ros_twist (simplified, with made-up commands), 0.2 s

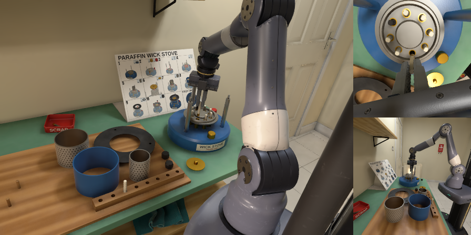R 432 -274 174, 1 0 -100, -91 -41 0, 9. Base. Camera -44 524 650, 51 -69 -51, -77 -64 10

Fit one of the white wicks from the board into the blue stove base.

twist: {linear: {x: 0.002, y: 0.002, z: -0.023}, angular: {x: 0.00, y: 0.00, z: 0.00}}
gripper: {position: 0.006}
cmd_vel: {linear: {x: 0.000, y: 0.000}, angular: {z: 0.00}}
